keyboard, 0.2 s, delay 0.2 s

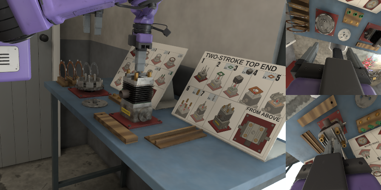R 2 168 940, 0 100 1, -30 0 96, 11. L -219 67 1183, 0 100 0, 61 0 -79, 94. Base. Camera 371, 2 28 96, 100 -8 0

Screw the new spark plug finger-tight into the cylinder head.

R> e25 x11
